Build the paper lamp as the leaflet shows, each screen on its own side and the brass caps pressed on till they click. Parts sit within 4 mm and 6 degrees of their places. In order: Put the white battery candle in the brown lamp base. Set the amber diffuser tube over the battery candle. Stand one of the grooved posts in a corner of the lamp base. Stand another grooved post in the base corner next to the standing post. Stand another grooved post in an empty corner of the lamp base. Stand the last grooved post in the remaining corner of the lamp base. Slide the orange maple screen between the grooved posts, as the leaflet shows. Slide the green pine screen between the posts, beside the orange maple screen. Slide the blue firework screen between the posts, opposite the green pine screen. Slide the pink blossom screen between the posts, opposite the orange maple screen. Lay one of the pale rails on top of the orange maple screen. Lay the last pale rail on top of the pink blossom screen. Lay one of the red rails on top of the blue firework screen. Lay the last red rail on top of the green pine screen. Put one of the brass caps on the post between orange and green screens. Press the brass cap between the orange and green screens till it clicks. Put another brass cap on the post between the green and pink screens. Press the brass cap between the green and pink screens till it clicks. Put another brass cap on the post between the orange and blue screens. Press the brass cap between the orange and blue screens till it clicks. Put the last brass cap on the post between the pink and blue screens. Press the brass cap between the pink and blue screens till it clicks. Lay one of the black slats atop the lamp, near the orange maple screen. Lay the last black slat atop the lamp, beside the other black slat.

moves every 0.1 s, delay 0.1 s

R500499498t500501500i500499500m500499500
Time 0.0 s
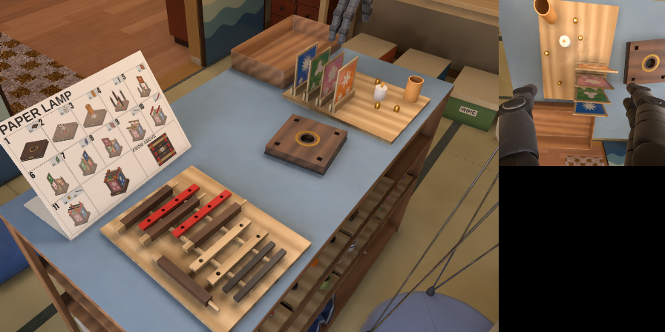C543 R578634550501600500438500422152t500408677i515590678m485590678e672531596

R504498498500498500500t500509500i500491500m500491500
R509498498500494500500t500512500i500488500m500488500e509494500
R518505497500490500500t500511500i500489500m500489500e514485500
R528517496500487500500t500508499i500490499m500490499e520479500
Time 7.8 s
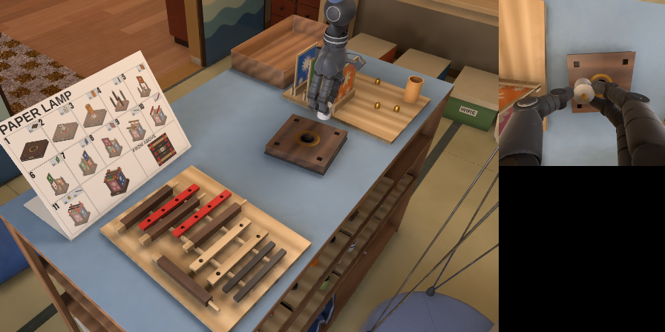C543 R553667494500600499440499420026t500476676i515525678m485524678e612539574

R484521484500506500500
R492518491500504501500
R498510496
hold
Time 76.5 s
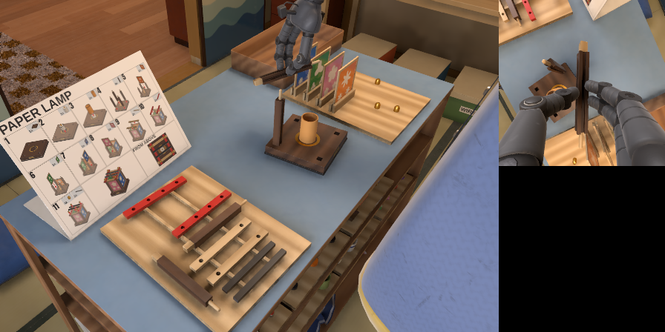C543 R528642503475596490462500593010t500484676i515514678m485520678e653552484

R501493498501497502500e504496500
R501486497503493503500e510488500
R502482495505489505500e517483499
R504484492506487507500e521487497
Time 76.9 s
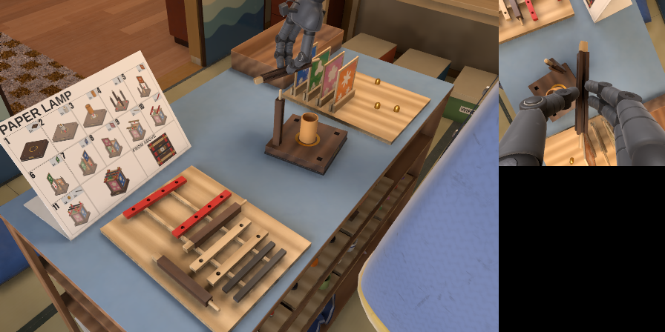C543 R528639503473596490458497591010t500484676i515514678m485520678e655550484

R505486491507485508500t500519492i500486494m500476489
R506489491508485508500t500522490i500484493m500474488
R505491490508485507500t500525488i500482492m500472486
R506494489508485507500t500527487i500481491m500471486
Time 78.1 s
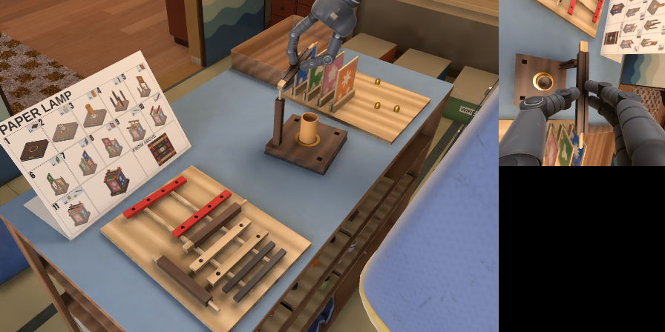C543 R535632492448586500421452538010t500484676i515514678m485520678e685547474

R506502487512486506500
R507503488512487506500
R507503488512487506500
R507504488513487506500
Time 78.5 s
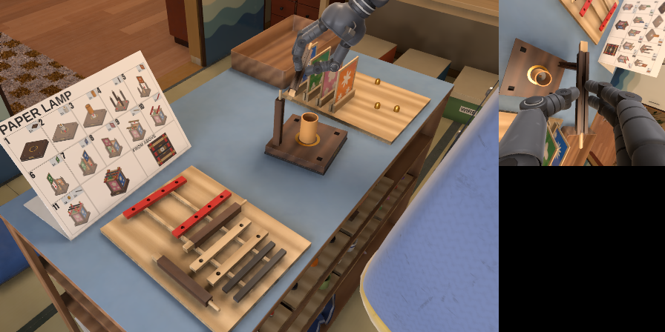C543 R537633487441581503420441512010t500484676i515514678m485520678e694548469

R507504487513487506500m500470485
R507504488513488506500
R507505488514488506500
R507505488514488506500e519496487
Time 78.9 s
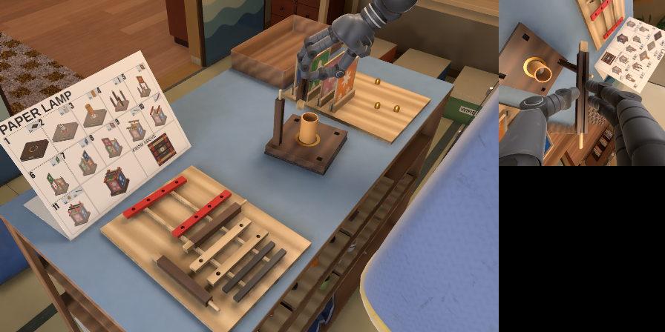C543 R540635483434575505425435486010t500484676i515514678m485520678e703548464

R507506487514489506500
R506506487515489506500
R507508488515489505500
R507508488515490505500
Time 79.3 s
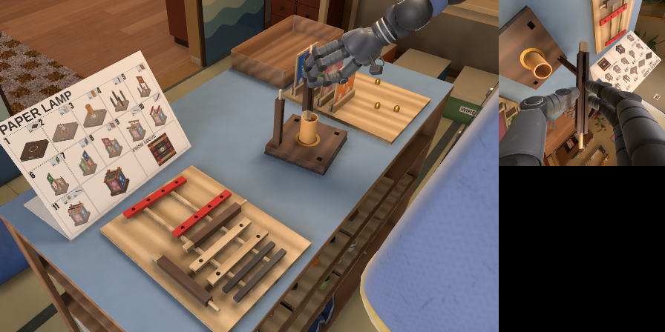C543 R543638478427568508435435460010t500484676i515514678m485520678e709547459

R506508488515490505500
R507509488516490505500
R507510488517491505500
R506510488517491505500
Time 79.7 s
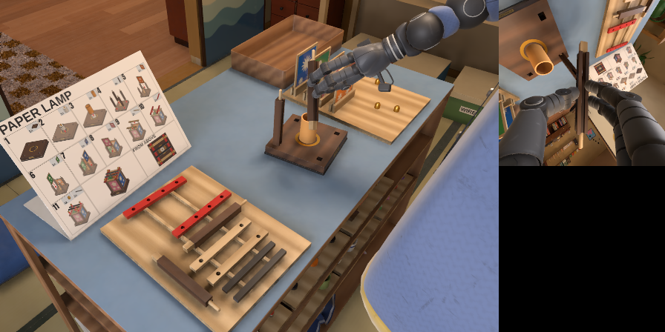C543 R546642474421561511447443437010t500484676i515514678m485520678e714548455

R506511489516491504500
R506512489516492504500
R506513489517492504500
R506514489518492504500
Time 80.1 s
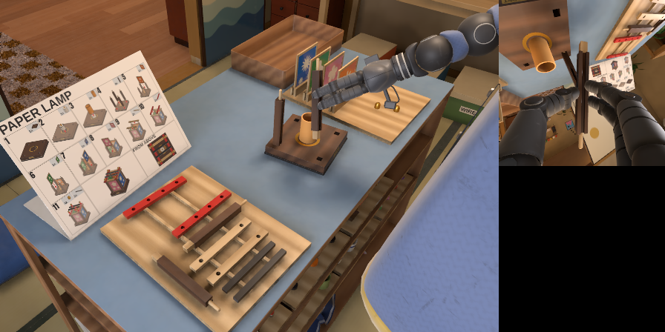C543 R548647470416553514460458419010t500484676i515514678m485520678e717550452

R506516490518493504500
R505517490517494504500
R504519491516494504500
R503519493515495503500e494513501
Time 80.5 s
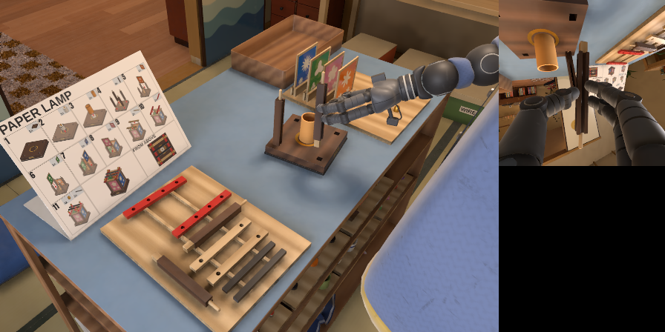C543 R551654466412544517471479407010t500484676i515514678m485520678e717555450

R502516495512496502500
R500512497509498502500
R500507497505499501500
hold
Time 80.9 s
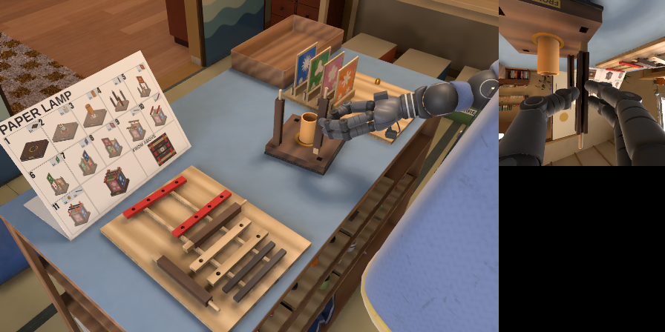C543 R552661464409538518478495403010t500484676i515514678m485520678e715560450

R500499499
hold
hold
hold
R504503496500502499500t500525488m500469484
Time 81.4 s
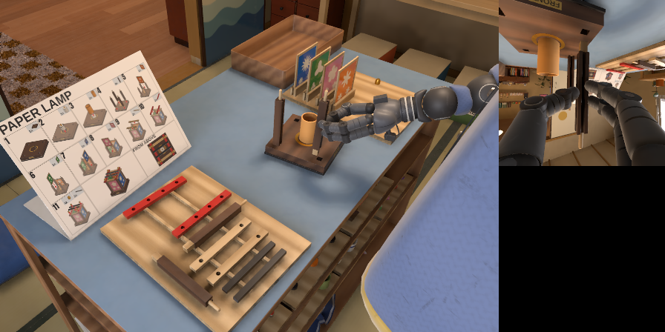C543 R552662464409537519478496402010t500484676i515514678m485520678e715561450

R508506493500504498500
R506504494
R502500497501501499500
hold
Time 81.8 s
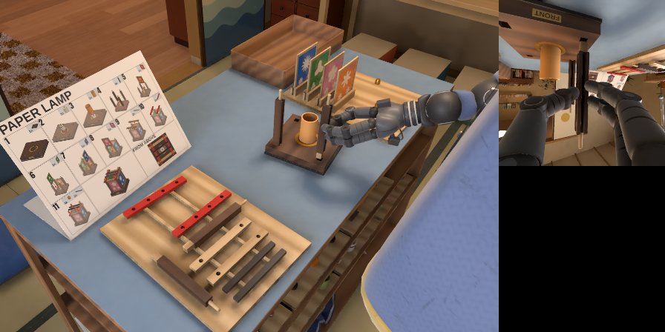C543 R554664463411539522475497403010t500484676i515514678m485520678e715561449

hold
R499502498
R500506498501500499500
R500509498
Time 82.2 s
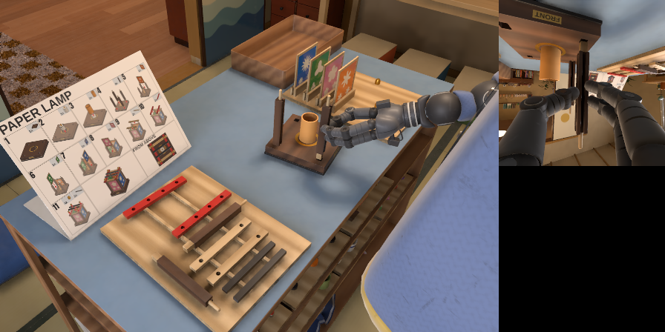C543 R554666463411540522475498403010t500484676i515514678m485519678e715562450

R500510498
R500511499
R500511499
hold
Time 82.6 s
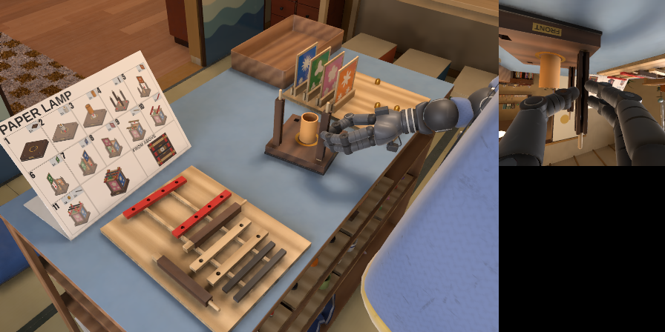C543 R554670463411540522475498403010t500484676i515514678m485519678e714564450

R500501499
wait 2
Rt500519491i500486494m500476489
Rt500507497i500495498m500492497
Rt500499500i500501500m500501500
Rt500498500i500502500m500502500
Rt500497500i500504500m500503500
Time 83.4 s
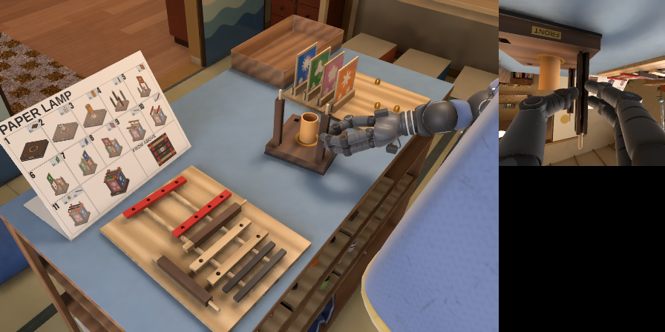C543 R554671463411540522475498403012t500483676i515514678m485521678e713565450

Rt500496500i500505500m500503500
Rt500491500i500510500m500507499
Rm500505500
Rm500501500
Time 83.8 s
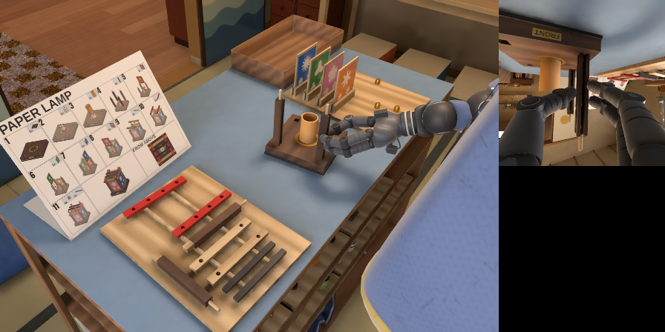C543 R554671463411540522475498403022t500478676i515520678m485525678e713566450

hold
Rt500495500i500506500m500503500
R499496500500497499500
R498493501500493498500
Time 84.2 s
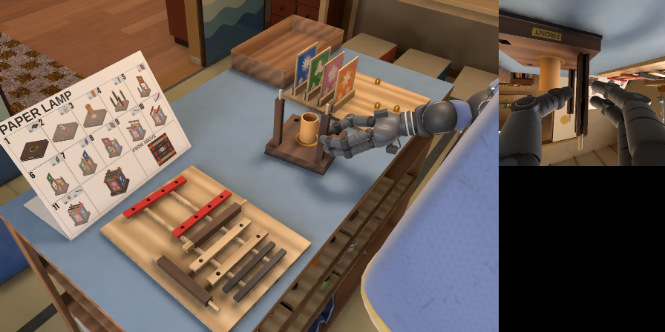C543 R554671463411540523475498403032t500472676i515526678m485527678e713565450

R498492502500489496500
R497492502500485494500
R496490503500482493500
R495489503501480492500
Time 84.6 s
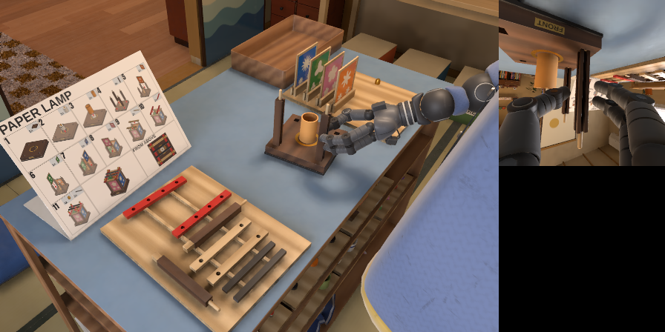C543 R553669463411545510489500401040t500468676i515531678m485531678e714560451

R496488502502478492500
R496489501502478492500
R496491501502477494500
R497495502501477496500e477496519
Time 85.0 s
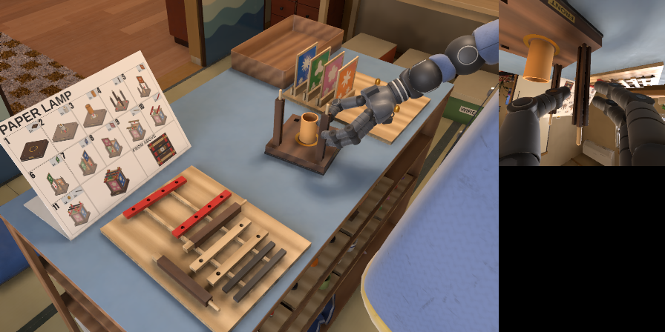C543 R552666464417553485518502402040t500468676i515531678m485531678e711555456

R497497501500477497500
R497498501500477498500
R497498501500476499500
R497498501500476499500t500503500i500497500m500496500
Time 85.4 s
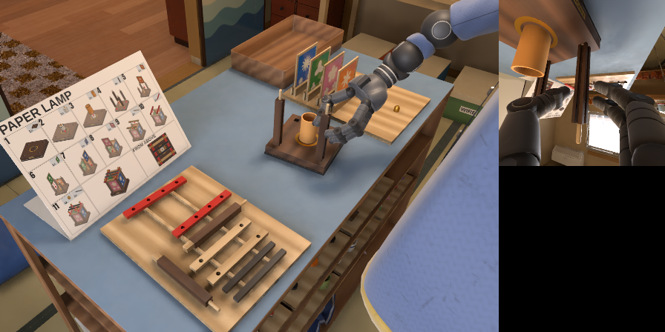C543 R551665465427557461548502413040t500468676i515531678m485531678e701554463

R497498501500477499500t500504500i500496500m500495500
R497499500500477499500
R496498500500479499500i500499500m500498500
R496498499500482499500t500509497i500493498m500493498
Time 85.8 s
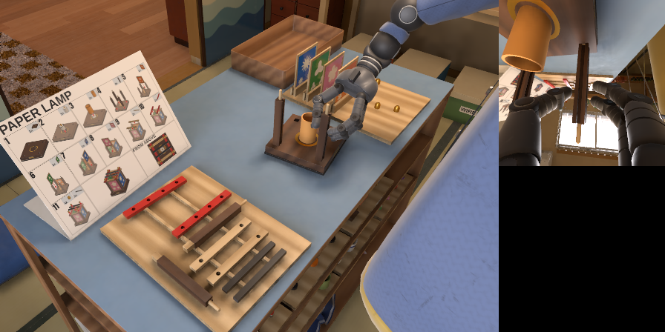C543 R551665465444557440574502433033t500471676i515528678m485527678e685554472

R498498499500487499500t500502500i500499500m500498500
R499498498500491499500t500508498i500494499m500493498
R500499497500494499500t500496502i500502501m500503501
Rt500500501i500499501m500498501
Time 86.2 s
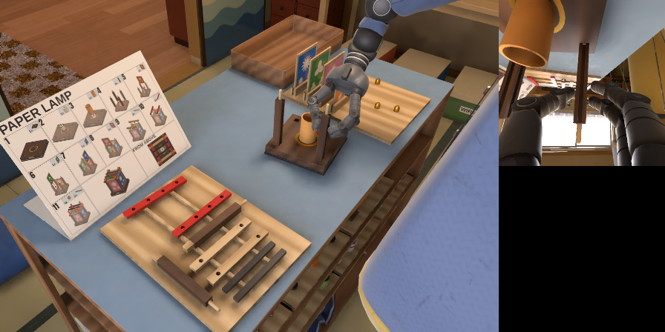C543 R551664465457557430585501448025t500476675i515524677m485523677e672553478

Rt500501501i500498501m500498501
R499499498t500503501
Rt500504500i500496500m500495500
Rt500504500i500496500m500496500
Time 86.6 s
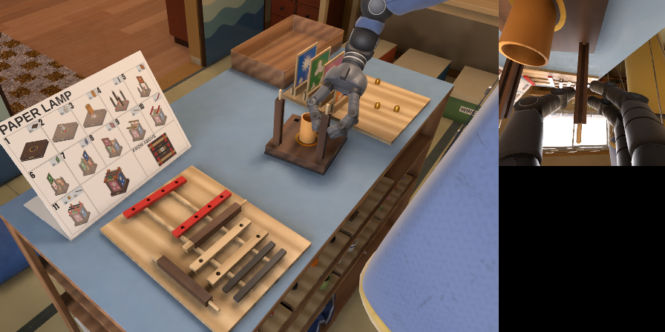C543 R551664465459557429587500450021t500478676i515522678m485520678e670553479

Rt500502500i500496500m500496500
Rt500499500i500496500m500501500
Rt500506498i500497499m500495498
Rt500518493i500489496m500487495
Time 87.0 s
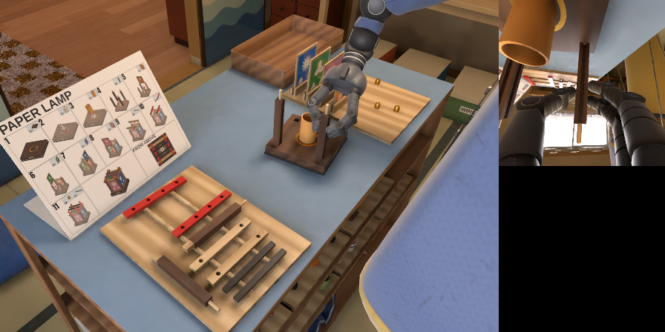C543 R551664465459557429587500450018t500479677i515519678m485518678e670553479

Rt500529486i500481491m500478491
R500497499t500530485i500478490m500476490
R500489499i500477490m500475489e501493501
R500479498
